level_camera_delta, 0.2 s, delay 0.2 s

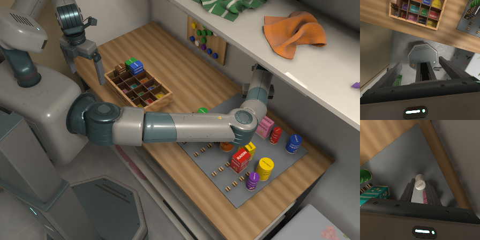R 334 1102 914, 0 100 0, 100 0 -5, 35. L -355 838 880, 0 100 0, 89 0 -46, 128. Base. Camera 1177, 0 79 62, 100 0 0

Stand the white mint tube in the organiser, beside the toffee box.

R494489502500500500497 L500500500500500500500 B500500500
